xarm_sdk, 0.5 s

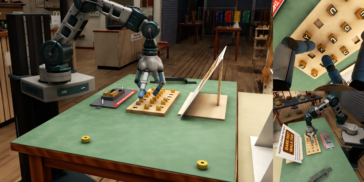R 562 172 68, -1 0 -100, 90 43 -1, 27, tips 0 -23 158, 124 0 138, 0 23 157, -124 0 139. Base. Camera 1358 -717 400, -68 69 -27, 71 70 0
arm.set_servo_cartesian([561.7, 172.1, 67.6, -179.6, -0.2, 115.5])
arm.set_gripper_position(142)
arm.move_thumb(0.0, -22.6, 157.8)
arm.move_index(123.8, 0.0, 138.4)
arm.move_middle(0.0, 23.2, 157.4)
arm.move_ring(-123.6, 0.0, 138.5)
base.move(0.0, 0.0, 0.0)

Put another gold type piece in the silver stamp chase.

arm.set_servo_cartesian([574.0, 176.0, 55.0, -180.2, -0.1, 115.5])
arm.set_gripper_position(141)
arm.move_index(123.5, 0.0, 138.3)
arm.move_middle(0.0, 23.6, 157.4)
arm.move_ring(-123.8, 0.0, 138.3)
base.move(0.2, 0.0, 0.0)
